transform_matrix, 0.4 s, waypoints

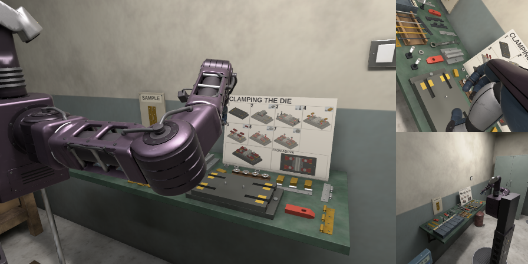R 422 -293 250, 0 1 -100, 74 68 0, 18, tips 13 17 90, 14 58 91, 5 37 62, -8 34 55, -18 32 50. Base. Camera -74 -727 469, 68 67 -29, 69 -73 -5
matrix: -0.677 0.736 -0.003 0.422 0.736 0.677 0.007 -0.293 0.007 0.002 -1.000 0.250; gripper: 0.018; thumb: 0.013 0.017 0.090; index: 0.014 0.058 0.091; middle: 0.005 0.037 0.062; ring: -0.008 0.034 0.055; little: -0.018 0.032 0.050
base: 0.000 0.000 0.000

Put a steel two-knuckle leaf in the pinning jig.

matrix: -0.480 0.877 -0.001 0.438 0.877 0.480 0.001 -0.421 0.002 -0.001 -1.000 0.238; gripper: 0.019; thumb: 0.014 0.016 0.090; index: 0.013 0.061 0.092; ring: -0.009 0.034 0.056; little: -0.017 0.033 0.050
